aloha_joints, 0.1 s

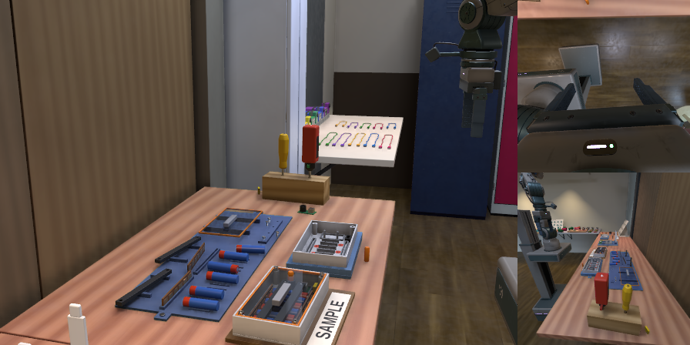R joints 21 -12 -34 122 -7 68 -53, 213 -274 291, 0 0 -100, 1 -100 0, 110. Torso joints 506. Base. Camera 399 915 470, 21 -95 -24, -98 -21 0
[0.373, -0.203, -0.593, 2.125, -0.122, 1.188, -0.923, 1.00, 0.506, 0.000, 0.000, 0.000]

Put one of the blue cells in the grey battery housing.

[0.326, -0.138, -0.562, 2.135, -0.081, 1.124, -0.930, 1.00, 0.506, 0.000, 0.000, 0.000]
